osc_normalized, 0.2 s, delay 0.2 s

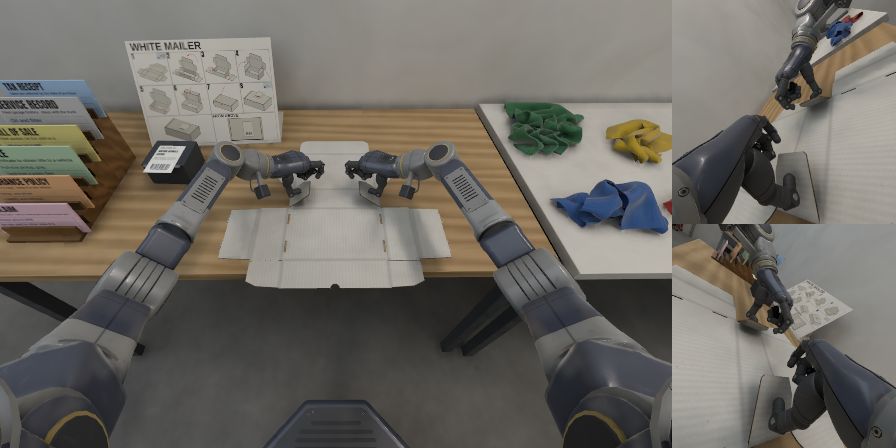R 681 -66 821, 20 34 -92, 45 80 39, 32, tips 15 14 108, 16 79 108, 6 43 74, -10 40 66, -21 39 60. L 680 71 822, 19 -33 -92, -47 80 -38, 32, tips 16 -14 107, 16 -79 108, 6 -43 74, -10 -40 66, -21 -39 59. Base. Head 0 52. Camera 110 0 1376, 62 0 -79, 0 -100 0

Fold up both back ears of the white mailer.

[-0.011, -0.126, 0.108, -0.108, 0.039, 0.042, 0.30, 0.001, -0.014, 0.013, -0.006, 0.011, 0.016, 0.000, 0.000, 0.000, 0.000, 0.000, 0.000, 0.000, 0.000, 0.000, -0.018, 0.133, 0.101, 0.096, 0.067, 0.096, 0.35, 0.000, 0.000, 0.000, 0.000, 0.000, 0.000, 0.000, 0.000, 0.000, 0.000, 0.000, 0.000, 0.000, 0.000, 0.000, 0.000, 0.000, 0.000, 0.000, 0.000]
